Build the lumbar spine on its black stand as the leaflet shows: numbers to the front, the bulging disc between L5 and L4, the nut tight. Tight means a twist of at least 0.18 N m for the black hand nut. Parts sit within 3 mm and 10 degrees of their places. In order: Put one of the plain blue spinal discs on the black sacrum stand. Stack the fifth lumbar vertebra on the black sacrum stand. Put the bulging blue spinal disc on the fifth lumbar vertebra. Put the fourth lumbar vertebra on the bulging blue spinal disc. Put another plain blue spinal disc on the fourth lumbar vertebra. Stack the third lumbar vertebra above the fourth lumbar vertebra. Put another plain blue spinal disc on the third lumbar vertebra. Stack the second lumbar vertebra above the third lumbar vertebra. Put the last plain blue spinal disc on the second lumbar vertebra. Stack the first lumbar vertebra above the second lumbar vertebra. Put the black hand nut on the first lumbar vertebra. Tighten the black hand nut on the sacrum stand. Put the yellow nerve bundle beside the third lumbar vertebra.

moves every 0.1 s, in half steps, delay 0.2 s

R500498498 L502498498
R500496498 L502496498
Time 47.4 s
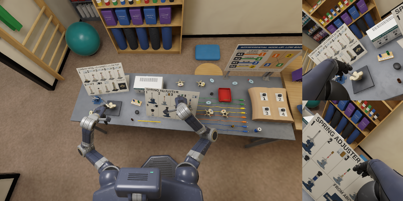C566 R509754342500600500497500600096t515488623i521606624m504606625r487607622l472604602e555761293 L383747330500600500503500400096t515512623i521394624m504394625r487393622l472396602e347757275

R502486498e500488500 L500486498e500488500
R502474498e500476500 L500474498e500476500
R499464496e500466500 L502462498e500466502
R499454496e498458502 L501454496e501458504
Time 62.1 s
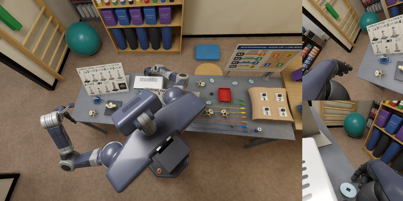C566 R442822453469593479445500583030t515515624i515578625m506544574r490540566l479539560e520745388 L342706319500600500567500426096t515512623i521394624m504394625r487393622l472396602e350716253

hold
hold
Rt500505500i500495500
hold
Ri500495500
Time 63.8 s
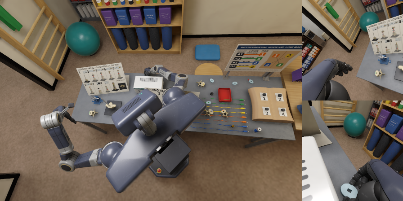C566 R442823453469593479445500583016t516523625i515564625m506544572r490540564l478539558e519746388 L342706319500600500567500426096t515512623i521394624m504394625r487393622l472396602e350716253

Rm500500497r500500497
hold
Rm500500497r500500497l500500498
hold
hold
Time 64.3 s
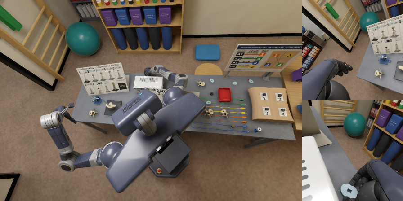C566 R442823453469593479445500583016t516523625i515564626m507544569r490540561l479540555e519746388 L342706319500600500567500426096t515512623i521394624m504394625r487393622l472396602e350716253

Rm500500497r500501498l500501498
hold
hold
R504496497m500501498r499501499l500501499
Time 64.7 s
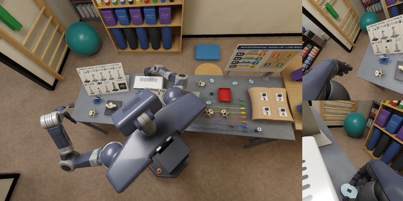C566 R442823453469593479445500583016t516523625i515564626m507544565r490541558l479541552e519746388 L342706319500600500567500426096t515512623i521394624m504394625r487393622l472396602e350716253

R506488497
R510476498t501510498i501492497r500502499
R514468500t501507499i501495499m500500501r500501501l500500501e521480507
R516464497m500499503r500500502l501499502e524478508
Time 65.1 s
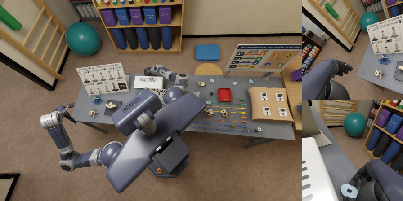C566 R442822453469593479445500583017t515523625i515564626m507545563r490542556l478542551e520745388 L342706319500600500567500426096t515512623i521394624m504394625r487393622l472396602e350716253

R516462497i501495499m500499504r500499503l501499503e523480506
R514468498t501506499e517484505
R508478499
R504488497
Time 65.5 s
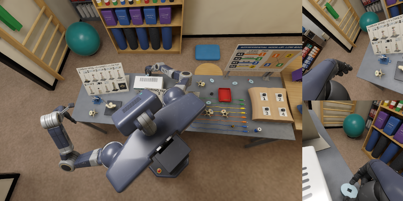C566 R445814453469593480445500584016t515524625i515565626m507544566r490542559l479541553e526741389 L342706319500600500567500426096t515512623i521394624m504394625r487393622l472396602e350716253

hold
hold
R502474500m500500502r500500501l500499501
R500446500
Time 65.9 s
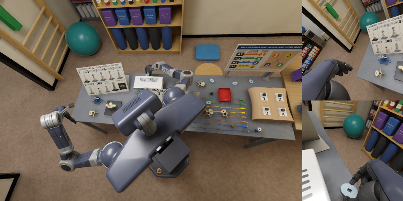C566 R446812453469593479445500583016t516524625i515565626m507544566r490542559l479541554e528739389 L342706319500600500567500426096t515512623i521394624m504394625r487393622l472396602e350716253

R499422496e523452514
R497404492e527440516
R494396489e523438516
R489398484498502500500t501507499i501493498e518438513
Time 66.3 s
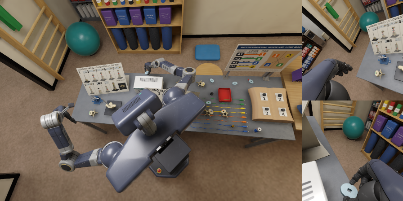C566 R446799453469593480445500584016t516524625i515565626m507544568r490541560l478540555e532733391 L342706319500600500567500426096t515512623i521394624m504394625r487393622l472396602e350716253

R484402478498504500500i501492498m500500499r500500499e514436512
R477404471500504500500t501509498i501491497m500500498l500501499e506434513
R470408464500506500500t501510498m500500497r500501498l500501498e500438512
R464412457500508502500t501511498i501490498r500501498e494440511
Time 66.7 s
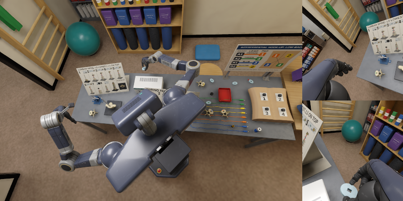C566 R443777449469593480447500585016t516523625i515565626m507544568r490541560l478540555e537718393 L342706319500600500567500426096t515512623i521394624m504394625r487393622l472396602e350716253

R457422448498510500500m500501498r500501498l500501498e486436512
R450430441498512500500m500501498r499501498
R444442434500512500500i501490497
R440454431500514500500
